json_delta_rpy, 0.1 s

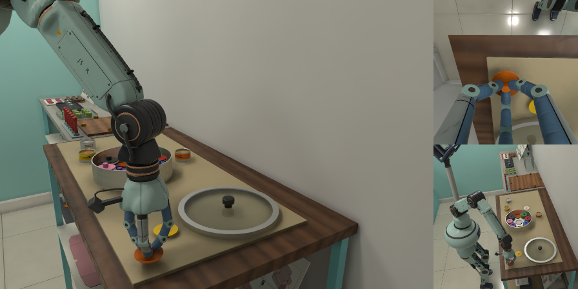R 365 -419 50, 1 -1 -100, 50 87 0, 10, tips 0 -13 146, 12 7 146, -11 7 146. Base. Camera 168 -977 444, 51 81 -30, 85 -53 1

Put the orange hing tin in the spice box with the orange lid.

{"arm": {"position": {"x": 7.8, "y": 12.3, "z": 14.0}, "grip": 0.00}}
